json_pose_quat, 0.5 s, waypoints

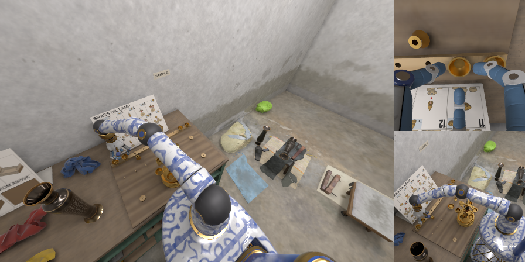R 662 207 82, 0 0 -100, 53 85 0, 46, tips 0 -31 147, 27 16 146, -27 15 147. Base. Camera 3 104 826, 53 -40 -75, -60 -80 0
{"arm": {"position": [0.662, 0.207, 0.082], "rotation": [0.001, -0.277, -0.961, 0.000], "gripper": 0.046, "thumb": [0.000, -0.031, 0.147], "index": [0.027, 0.016, 0.146], "middle": [-0.027, 0.015, 0.147]}, "base": [0.000, 0.000, 0.000]}

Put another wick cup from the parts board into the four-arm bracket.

{"arm": {"position": [0.662, 0.206, 0.050], "rotation": [0.001, -0.273, -0.962, 0.000], "gripper": 0.047, "index": [0.027, 0.016, 0.147], "middle": [-0.027, 0.016, 0.147]}}
